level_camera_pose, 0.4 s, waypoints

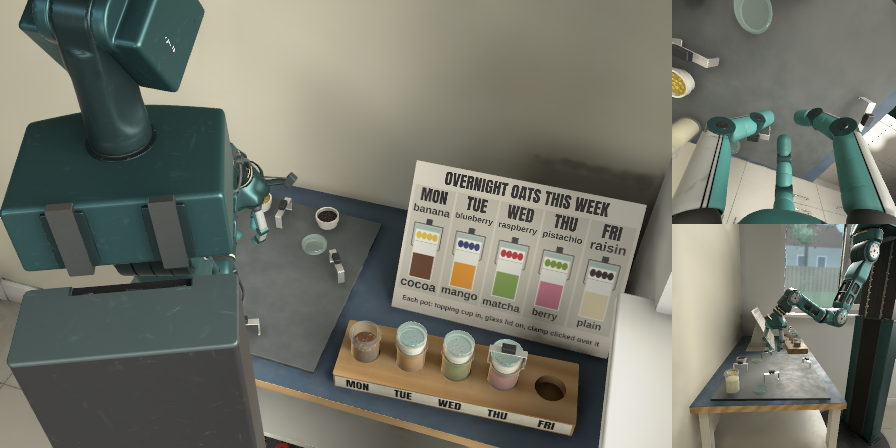R -198 1086 1099, 0 100 -1, -35 -1 -93, 29, tips 0 -23 152, 20 11 153, -20 11 152. Base. Camera 2012, -2 70 72, 100 2 0
R451772525500600499465499407029t500500500i500500500m500500500 B500500500

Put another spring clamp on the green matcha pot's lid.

R429777538500600499494499400029
